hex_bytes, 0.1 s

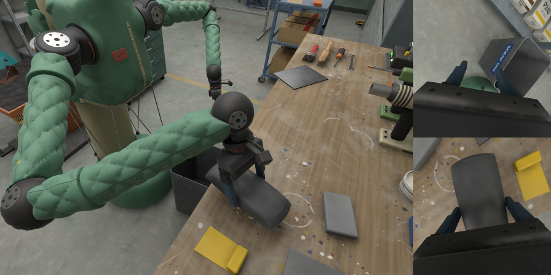R 108 506 346, 24 94 -24, -71 0 -70, 99. L 85 878 1172, 17 95 -25, -12 -23 -97, 66. Camera 1432, 1 69 72, 100 -1 0

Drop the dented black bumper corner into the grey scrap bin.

6FE7F479F81D8068093128007FF800800800800675
